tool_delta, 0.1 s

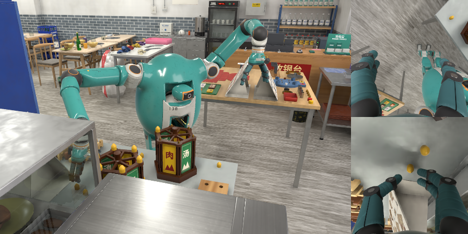R -412 689 982, -20 98 2, -3 1 -100, 31, tips 0 -25 146, 12 24 147, -12 24 147. L 408 386 1386, 0 100 0, -92 0 -39, 126, tips 0 75 145, 12 -74 147, -12 -74 147. Base. Camera 756, 0 39 92, 100 0 0

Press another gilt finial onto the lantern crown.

R501501506500499501501t500500500i500500500m500500500 L500500500 B500500500
